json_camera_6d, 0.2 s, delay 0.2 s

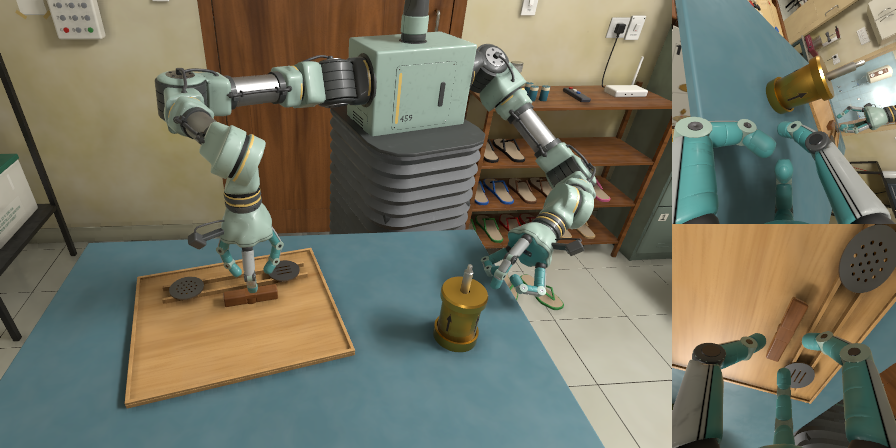R -154 92 824, -1 83 55, -15 -55 82, 48, tips 0 -32 147, 28 16 147, -28 16 146. L 299 109 831, -72 61 -32, -25 -66 -71, 9, tips 0 0 146, 16 -9 108, -16 -10 109. Base. Camera 1402, 1 -83 -55
{"right": {"position": [-0.154, 0.092, 0.824], "rotation": [-0.988, 0.077, -0.131, -0.152, -0.547, 0.824], "gripper": 0.048, "thumb": [0.000, -0.032, 0.147], "index": [0.028, 0.016, 0.147], "middle": [-0.028, 0.016, 0.146]}, "left": {"position": [0.299, 0.109, 0.831], "rotation": [0.647, 0.429, -0.631, -0.248, -0.664, -0.706], "gripper": 0.009, "thumb": [0.000, 0.000, 0.146], "index": [0.016, -0.009, 0.108], "middle": [-0.016, -0.010, 0.109]}, "base": [0.000, 0.000, 0.000]}

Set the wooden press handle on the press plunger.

{"right": {"position": [-0.164, 0.096, 0.829], "rotation": [-0.970, 0.123, -0.210, -0.243, -0.539, 0.807], "gripper": 0.049, "thumb": [0.000, -0.032, 0.147], "index": [0.028, 0.016, 0.147], "middle": [-0.028, 0.016, 0.146]}, "left": {"position": [0.300, 0.109, 0.831], "rotation": [0.647, 0.429, -0.630, -0.248, -0.663, -0.706], "gripper": 0.010, "thumb": [0.000, -0.001, 0.146], "index": [0.016, -0.009, 0.109], "middle": [-0.016, -0.010, 0.109]}, "base": [0.000, 0.000, 0.000]}
